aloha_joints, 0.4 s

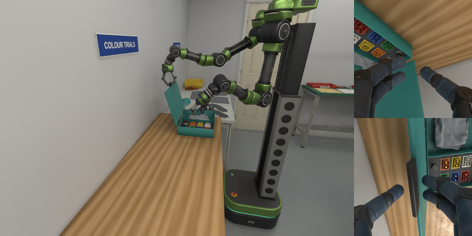R joints -26 56 51 -14 -78 -155, 726 79 1199, -13 0 -99, -99 0 13, 25, tips 0 -22 146, 12 21 147, -12 21 147. L joints 39 -2 120 20 -73 -160, 484 402 1101, 37 -37 -85, 71 71 0, 19, tips 0 19 146, 12 -18 147, -12 -18 147. Torso joints 799. Base. Camera 377 1436 1494, 20 -90 -38, -98 -21 0
[0.673, -0.043, 2.102, 0.353, -1.266, -2.786, 0.15, 0.000, 0.019, 0.146, 0.012, -0.018, 0.147, -0.012, -0.018, 0.147, -0.458, 0.986, 0.887, -0.240, -1.360, -2.698, 0.20, 0.000, -0.022, 0.146, 0.012, 0.021, 0.147, -0.012, 0.021, 0.147, 0.799, 0.000, 0.000, 0.000]

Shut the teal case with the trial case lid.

[0.673, -0.043, 2.102, 0.353, -1.265, -2.786, 0.15, 0.000, 0.019, 0.146, 0.012, -0.018, 0.146, -0.012, -0.018, 0.146, -0.461, 0.968, 0.915, -0.242, -1.368, -2.699, 0.20, 0.000, -0.022, 0.146, 0.012, 0.021, 0.147, -0.012, 0.021, 0.147, 0.799, 0.000, 0.000, 0.000]
